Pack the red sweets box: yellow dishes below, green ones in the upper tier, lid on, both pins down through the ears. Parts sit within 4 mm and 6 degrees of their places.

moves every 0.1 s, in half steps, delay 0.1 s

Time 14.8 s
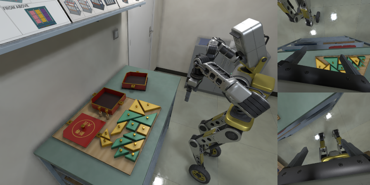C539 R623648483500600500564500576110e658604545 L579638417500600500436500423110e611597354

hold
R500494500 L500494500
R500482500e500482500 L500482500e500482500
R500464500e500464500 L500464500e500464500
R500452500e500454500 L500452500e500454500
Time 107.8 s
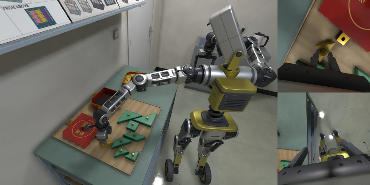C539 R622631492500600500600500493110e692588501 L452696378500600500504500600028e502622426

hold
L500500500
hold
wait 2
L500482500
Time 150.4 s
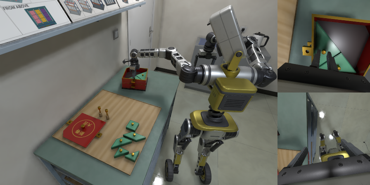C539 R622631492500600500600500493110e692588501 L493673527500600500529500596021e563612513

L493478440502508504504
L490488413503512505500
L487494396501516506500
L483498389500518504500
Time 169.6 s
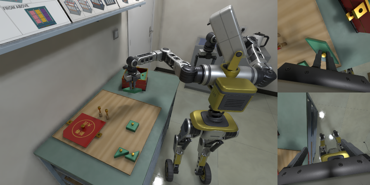C539 R622631492500600500600500493110e692588501 L490666476500600499588500547015e555614511

L510500608500494500500
L510500608500494500500
L512500607
L514500606502496499500
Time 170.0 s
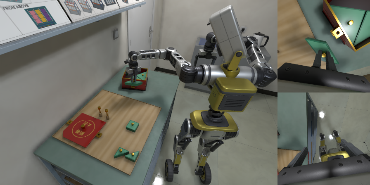C539 R622631492500600500600500493110e692588501 L492666499500600499586501550015e564614513

L515498608502494499500
L517498609
L519500608501496502500
L521500607501494502500
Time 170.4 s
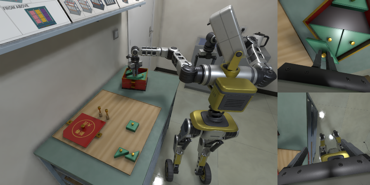C539 R622631492500600500600500493110e692588501 L496666522500600500585500553015e568613513

L522500604
L523500603502496499500
L525500602502494499500
L524500596
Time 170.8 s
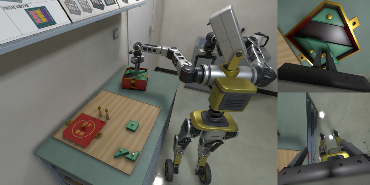C539 R622631492500600500600500493110e692588501 L501666545500600499583500556015e565613513

L522500583501496502500
L515500558502496499500
L510498536502498499500
L502498517
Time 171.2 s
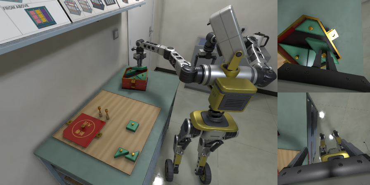C539 R622631492500600500600500493110e692588501 L505666560500600499581500558015e558613512

hold
hold
hold
L498508496
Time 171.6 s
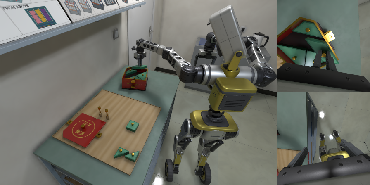C539 R622631492500600500600500493110e692588501 L505666562500600500581500558015e557613511

L497518495
L497526495
L499532498
L500536500
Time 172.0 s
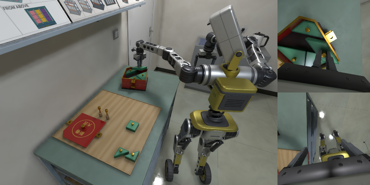C539 R622631492500600500600500493110e692588501 L505670561500600500581500558015e558615512

L500540500
L500536500
L501528502
L501522502
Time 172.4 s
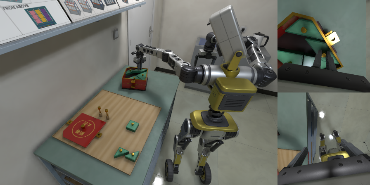C539 R622631492500600500600500493110e692588501 L505678561500600500581500558015e557619511

L500518500
L500510500
hold
hold
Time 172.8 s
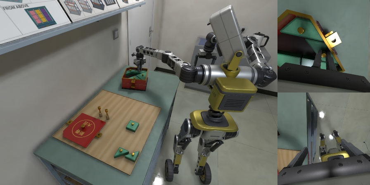C539 R622631492500600500600500493110e692588501 L505681561500600500581500558015e557620511

L500500500
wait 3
L500500500500500500510
L500500500500500500506
hold
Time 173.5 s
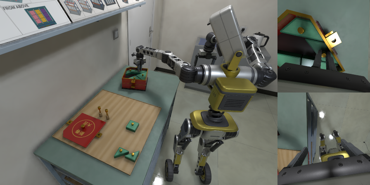C539 R622631492500600500600500493110e692588501 L505681561500600500581500558020e557620511

hold
hold
L500488500
L500474500
L502460499
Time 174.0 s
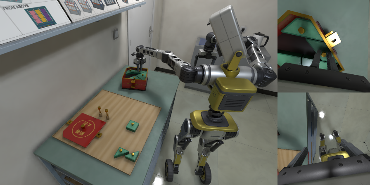C539 R622631492500600500600500493110e692588501 L505678561500600500581500558021e557619511

L501456497500498500500
L495462478500490500500
L492474452500480500504
L489484424500470500500
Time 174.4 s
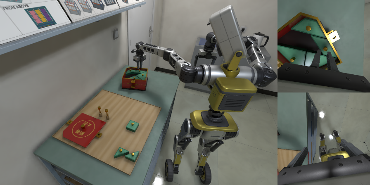C539 R622631492500600500600500493110e692588501 L504670556500600500577500564025e562615512

L486492401500462500500
L483498389499458498500
L484500386497456499503
L484500386498454501500
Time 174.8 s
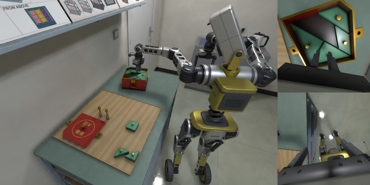C539 R622631492500600500600500493110e692588501 L501669534500600500554500584028e570614513

L484500386498454501500
L483502387499456498500
L482502385499456498500
L482500385498456501500
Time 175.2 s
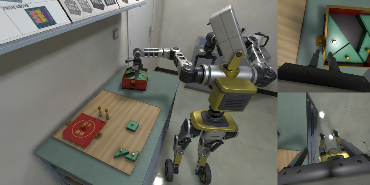C539 R622631492500600500600500493110e692588501 L498669510500600501524499597028e570614513

L483500387498456501500
L483500387497456499500
L483500387499456498500
L483500387500456500500
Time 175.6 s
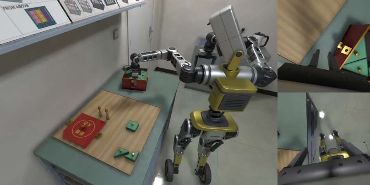C539 R622631492500600500600500493110e692588501 L494669485500600500491500600028e561614512

L483500389500456500500
L483500389498456501500
L484500386498456501500
L484500386500456500500e420508466
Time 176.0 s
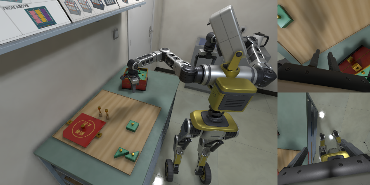C539 R622631492500600500600500493110e692588501 L491669461500600500460500592028e546614508

L483500387499456498500
L483500387499454498500
L483500387498456501500
L483500389498456501500
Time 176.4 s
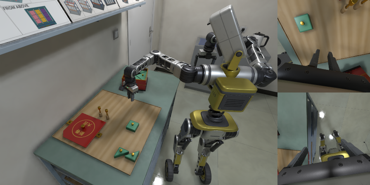C539 R622631492500600500600500493110e692588501 L487669437500600500432500573028e528614497

L483500389500456500500
L483500389500456500500
L483500387498456501500
L483500387498456501500
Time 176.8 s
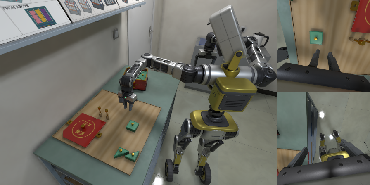C539 R622631492500600500600500493110e692588501 L484669413500600500412500547028e512614479

L484500386500456500500
L485502388500456500500
L483504389498456501500
L483512389498456501500
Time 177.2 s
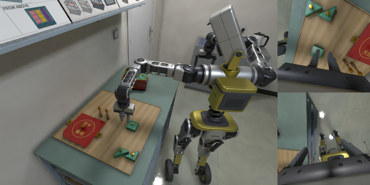C539 R622631492500600500600500493110e692588501 L480670389501600500401501516028e503614457

L484522390498458501500
L484536398499460503500
L485546408499464503500
L488542431498474501500
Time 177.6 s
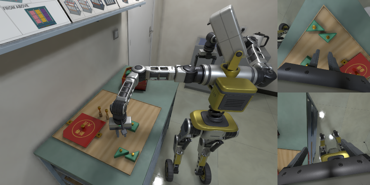C539 R622631492500600500600500493110e692588501 L477677367500600500401500486028e501615434

L492532459498484501500
L495518482498492501500
hold
hold
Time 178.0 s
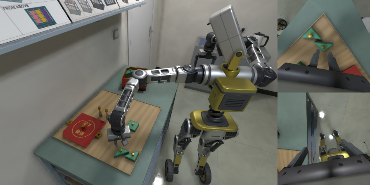C539 R622631492500600500600500493110e692588501 L476681361500600500402500478028e501616428

hold
L500512500500500500500
L500526500
L500542500
L498552501
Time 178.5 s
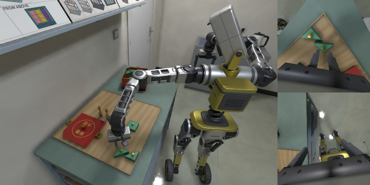C539 R622631492500600500600500493110e692588501 L476685361500600500402500478028e502617427

L500550500500498500500
L502538499
L500526500
L498518501
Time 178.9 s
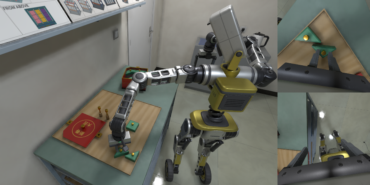C539 R622631492500600500600500493110e692588501 L476694361500600500403500478028e502618425

L500510500
hold
hold
L500500500500500500472
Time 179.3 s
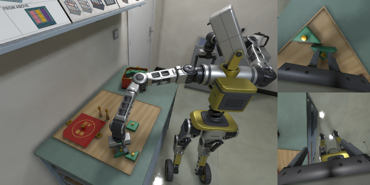C539 R622631492500600500600500493110e692588501 L476696361500600500403500478028e502619425

hold
hold
hold
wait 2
L500480500
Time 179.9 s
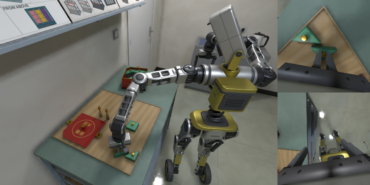C539 R622631492500600500600500493110e692588501 L476696361500600500403500478014e502619425

L501460502
L501434506500502500500
L500418516500506500500
L499418541500516500500
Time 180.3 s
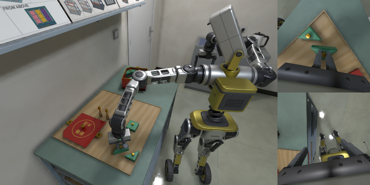C539 R622631492500600500600500493110e692588501 L476683363500600499402500479014e501616430

L499430571500524500500
L499442591502530499500
L499452600502534499500
L498464606502538499500e512502598
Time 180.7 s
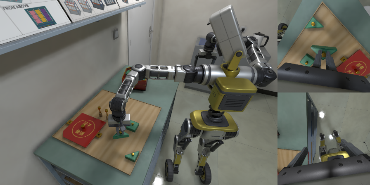C539 R622631492500600500600500493110e692588501 L476670380499600500400499500014e501614448

L499472607500538500500e519506599
L498482610502538499500e528506594
L499490609501538497500e534504589
L499498609499538498500e539506586
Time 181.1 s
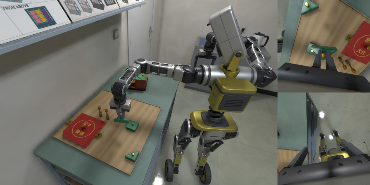C539 R622631492500600500600500493110e692588500 L476666403500600500404500528014e507615469

L499502607500536500500e545508585
L497502608502536499500
L499500609502538499500
L499498609500538500500
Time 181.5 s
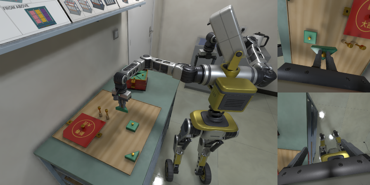C539 R622631492500600500600500493110e692588501 L475666427500600500416500554014e517616486

L499500609500538500500
L497500608500538500500
L497500608502538499500
L499500607502536499500
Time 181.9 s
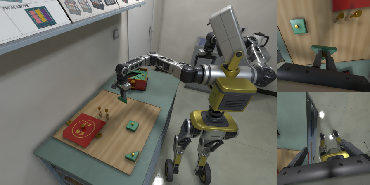C539 R622631492500600500600500493110e692588501 L475666450500600500434500575014e529616498

L499500607500536500500e551506536
L497500608500538500500e548506531
L499500609500538500500e543506525
L499500609502538499500
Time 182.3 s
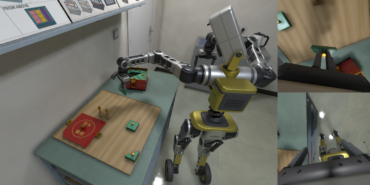C539 R622631492500600500600500493110e692588501 L474666473500600499457501590014e539616505

L499500607502536499500
L497500608501536502500
L497500608501538502500
L499500609500538500500
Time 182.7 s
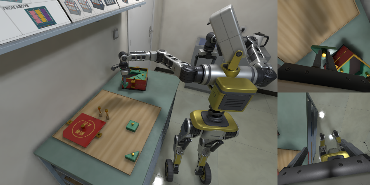C539 R622631492500600500600500493110e692588501 L474666496500600499484501599014e545616507

L499498607502538499500
L499498607503538501500
L498500606503536501500
L499500600500534500500
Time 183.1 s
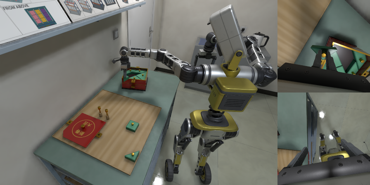C539 R622631492500600500600500493110e692588501 L474666520500600500511500599014e545615507

L497500588500530500500
L496500561503522501500
L497500536503512501500
L500500516
